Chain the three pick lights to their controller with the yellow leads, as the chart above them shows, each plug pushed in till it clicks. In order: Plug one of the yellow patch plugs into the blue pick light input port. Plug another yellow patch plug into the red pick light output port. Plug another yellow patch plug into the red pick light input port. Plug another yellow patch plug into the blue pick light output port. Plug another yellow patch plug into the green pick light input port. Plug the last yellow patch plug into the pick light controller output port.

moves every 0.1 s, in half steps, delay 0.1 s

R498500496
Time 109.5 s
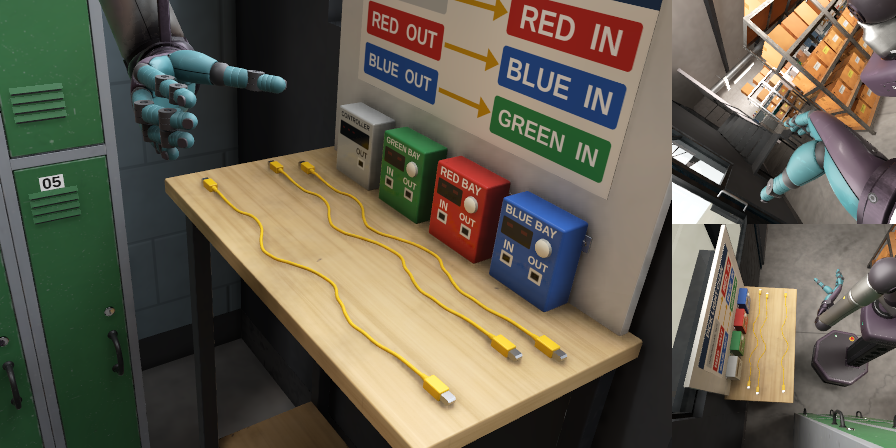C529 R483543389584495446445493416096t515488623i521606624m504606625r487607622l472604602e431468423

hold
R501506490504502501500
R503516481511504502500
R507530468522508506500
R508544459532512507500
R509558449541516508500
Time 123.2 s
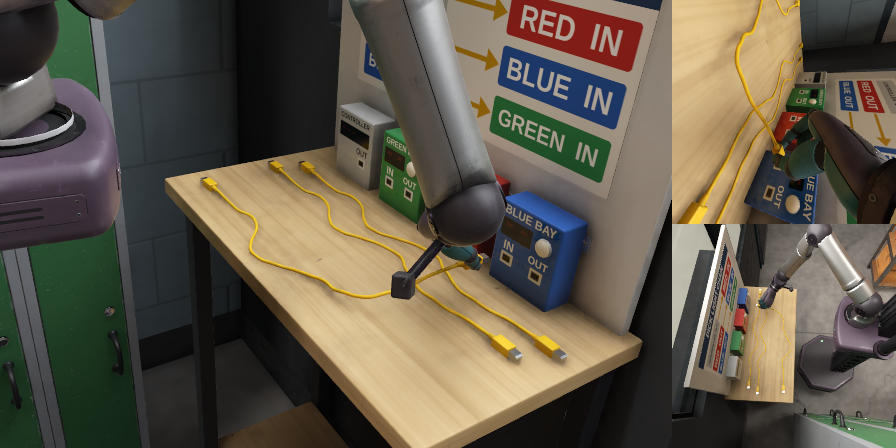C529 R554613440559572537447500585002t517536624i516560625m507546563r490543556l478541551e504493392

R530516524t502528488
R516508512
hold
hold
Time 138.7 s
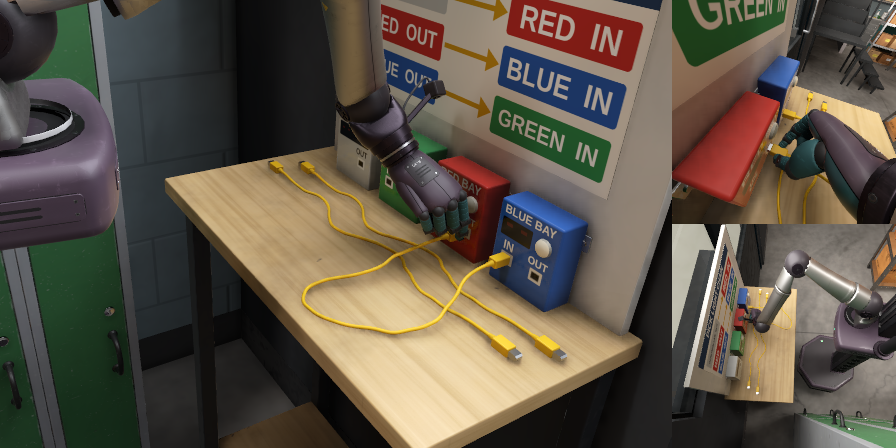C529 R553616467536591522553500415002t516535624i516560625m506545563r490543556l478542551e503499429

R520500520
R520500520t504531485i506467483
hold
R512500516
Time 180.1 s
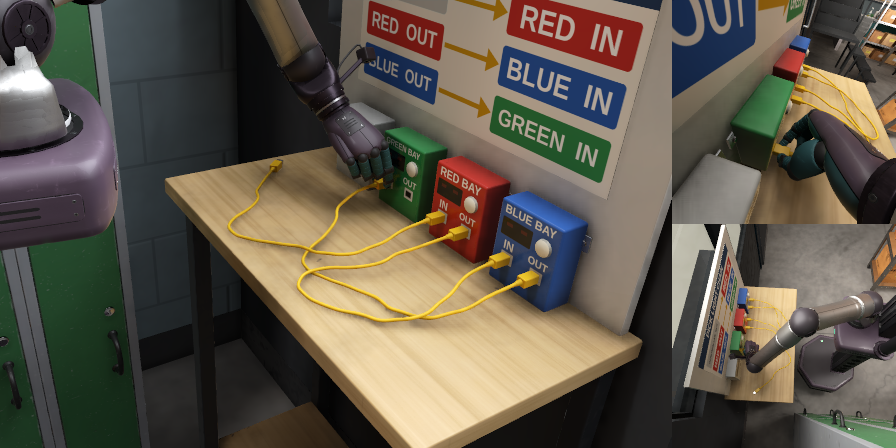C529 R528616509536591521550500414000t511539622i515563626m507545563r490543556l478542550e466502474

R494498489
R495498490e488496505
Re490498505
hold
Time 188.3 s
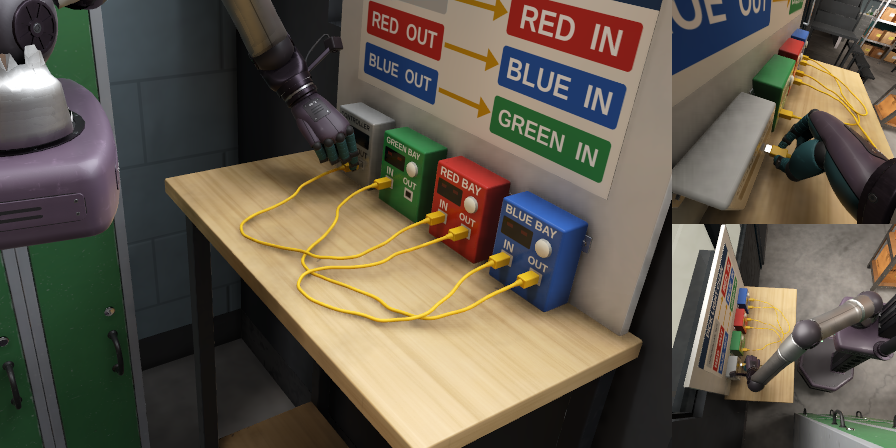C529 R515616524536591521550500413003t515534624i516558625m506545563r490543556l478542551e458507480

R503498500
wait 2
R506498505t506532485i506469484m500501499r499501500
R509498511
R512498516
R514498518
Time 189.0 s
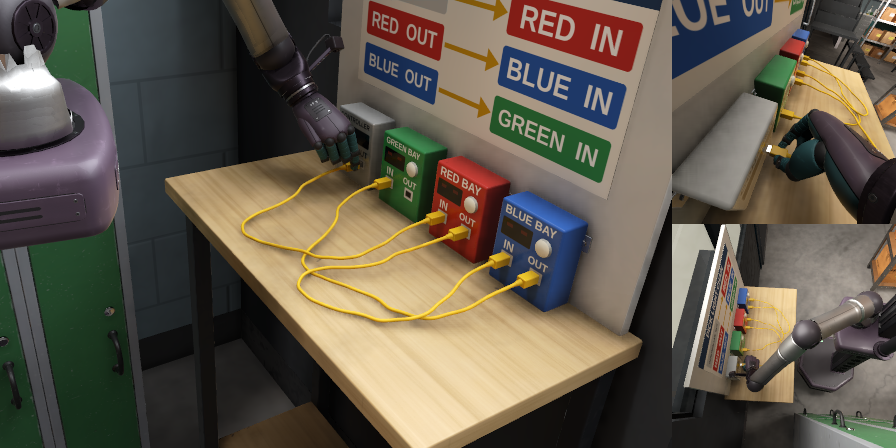C529 R515617525536591521550500413003t514534624i516559625m506545563r490543556l478542551e458508480

R518498522
R521498522
R520498520t506530486i507466482
R514500515
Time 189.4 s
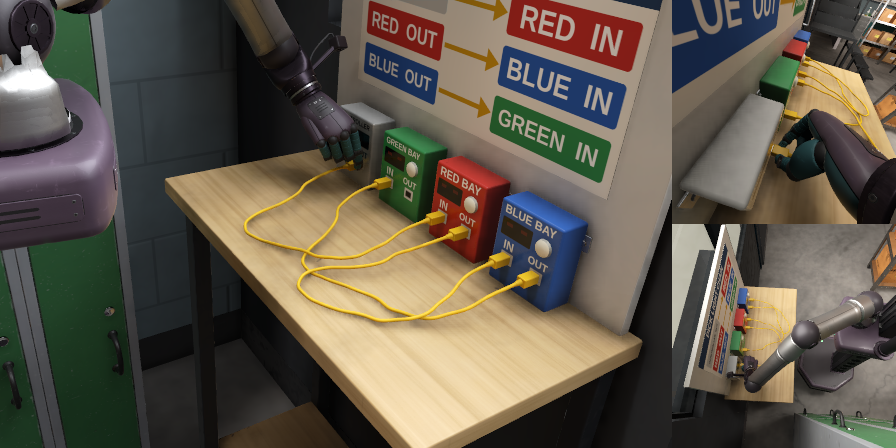C529 R517616527536591520549500413002t513536623i515560626m506546563r490543556l478542551e459510480

hold
hold
R504500504
R500500497
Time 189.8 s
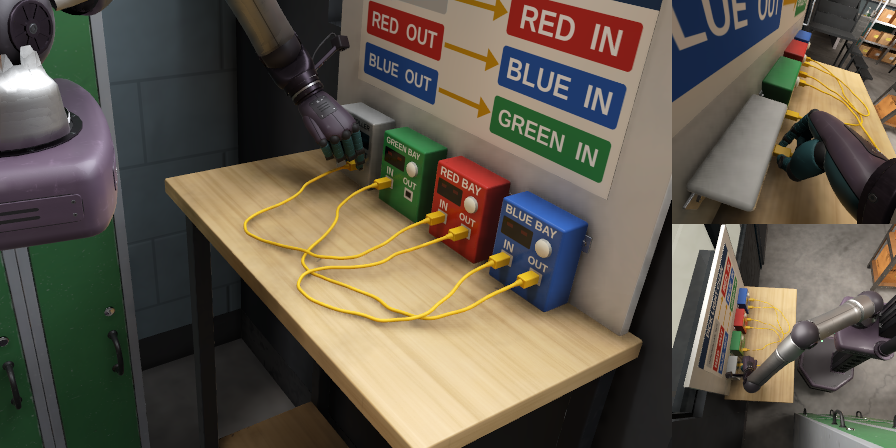C529 R517616527536591520549500413001t511537622i515561626m506546563r490543556l478542551e460511480

R497500492
R495500490
R495500490
hold
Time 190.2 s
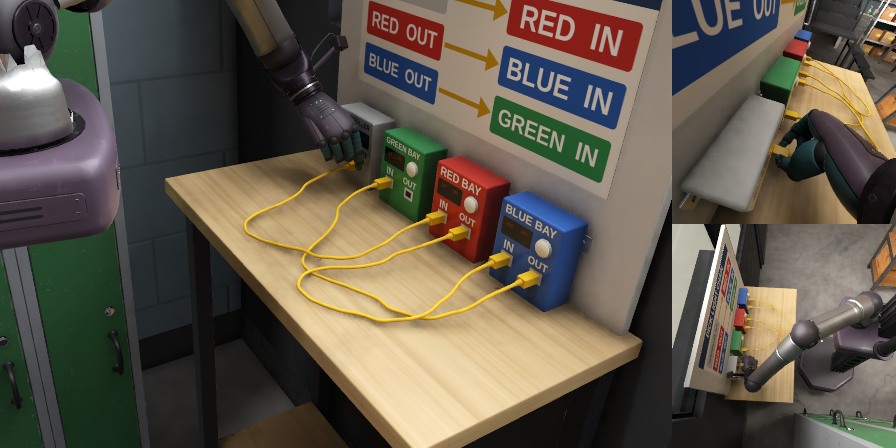C529 R517616527536591521550500413002t513536623i516560626m506546562r490543556l478542551e459509480

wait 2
R500498497t503523491i504474489
Rt501508497i501491497
R501496499t500499500i499501500
R500496497t500497500i499503500
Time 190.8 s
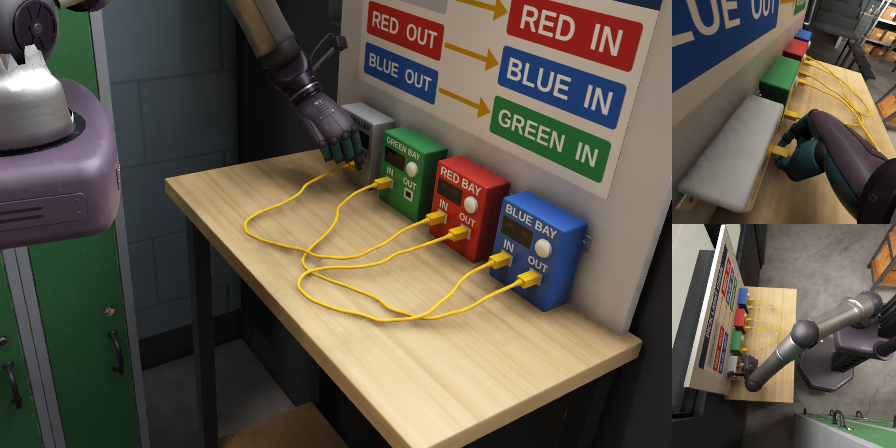C529 R517616526536591521550500413004t513534623i516560626m506546562r490543556l478542551e459508480

R497494497t500496500i499505500
R494488495t501490500i499510499m500498504r500498503l500498504
R488476492t502491500i499507499m500497505r500499503l500499503
R482462487500500503500t502495501m500499505r500498506l501498506
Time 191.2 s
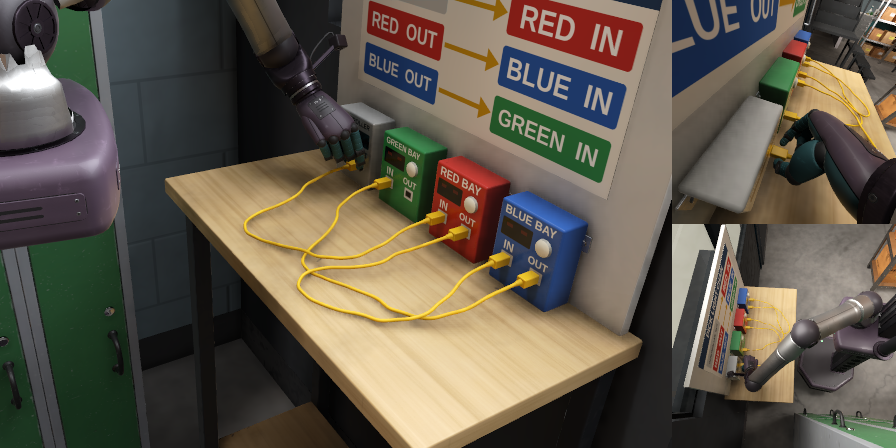C529 R517615526536591521550500413015t513527624i515568625m506544565r490542558l478541553e459508480

R472446480497500506500t501487501i500512500m500500506r500499503l501500503e486448485
R460432472495500509500t500477500i500523500m500500506r500500502l500500503
R444422463492500512500t500468499i500531499m500500505r500500502l500500502
R432414456491500513500t501476498i501523498
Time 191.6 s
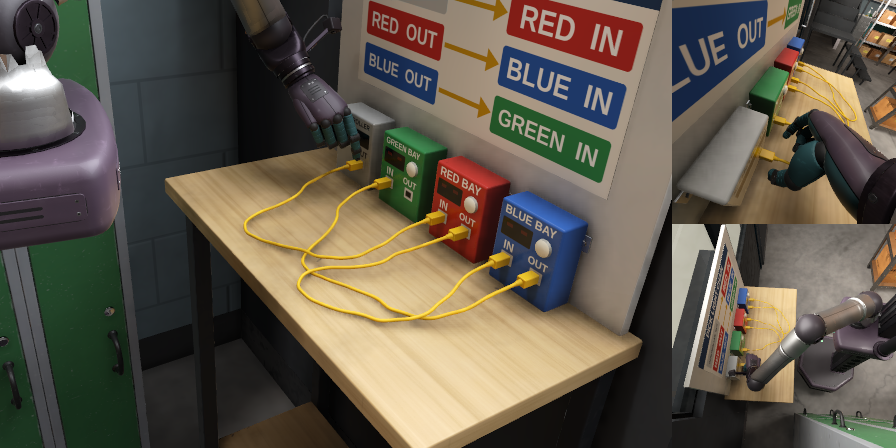C529 R512607523533592520550501413044t514507625i515588626m506543572r490541562l478540557e457499477

R425412449489500515500t501487498i501511498r500500502
R420412445488500516500r500500502l501500501
R415416442488500516500e475418450
R415422442490502518500e473426449
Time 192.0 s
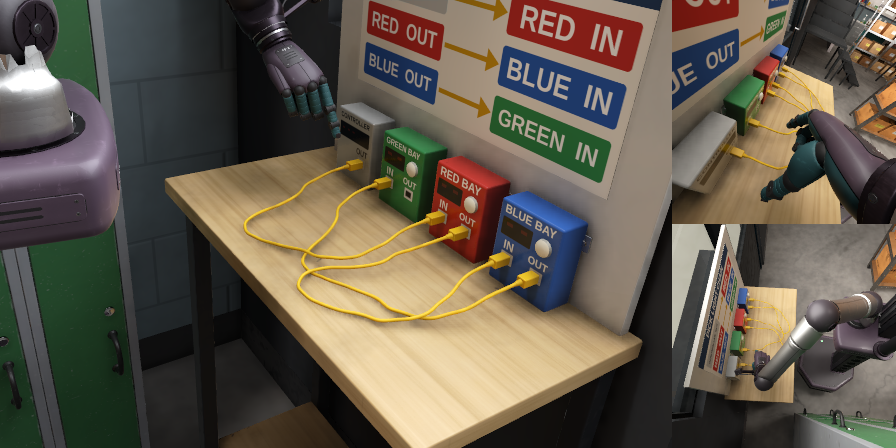C529 R501594516527595515550500414071t515488623i516605624m506543574r490541564l478540558e454484470

R419430446491502516500r500499501l500499501e472436453
R429440450492502512500
R441452461493500507500
R454464467495500506500
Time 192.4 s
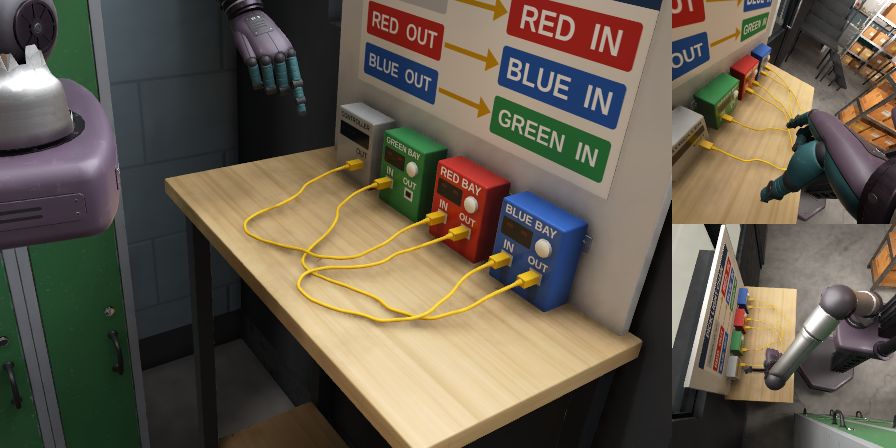C529 R486581506518598510550500413072t515488623i516605624m506543574r490540566l478539560e450472461

R471478479
hold
hold
hold
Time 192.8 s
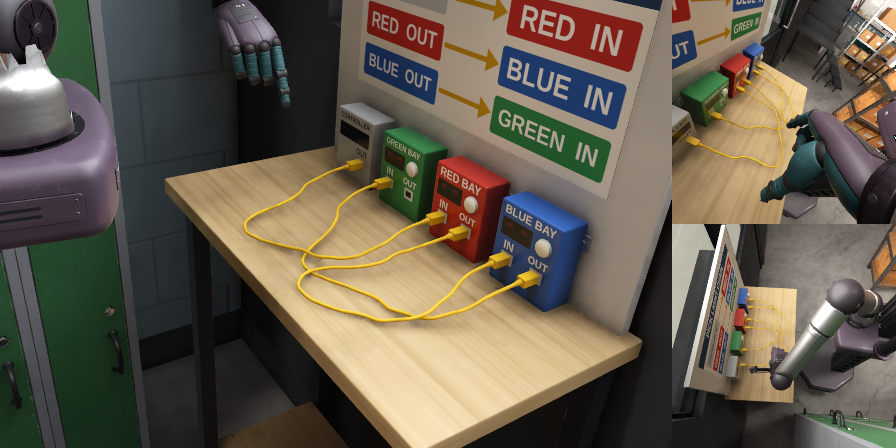C529 R481578503516598508550499413072t515488623i516605624m506543574r490540566l478539560e448468457

hold
hold
hold
hold
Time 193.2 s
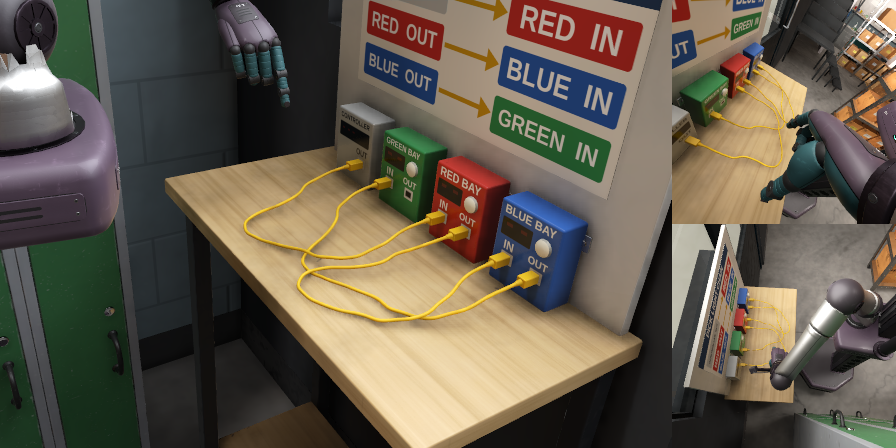C529 R481578503515598508550499413072t515488623i516605624m506543574r490540566l478539560e448468457

hold
hold
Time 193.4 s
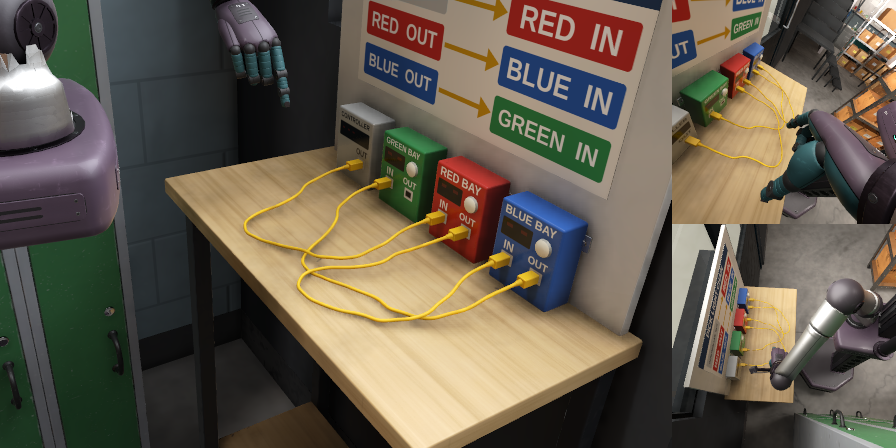C529 R481578503515598508550499413072t515488623i516605624m506543574r490540566l478539560e448468457

hold
hold
hold
hold
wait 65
done
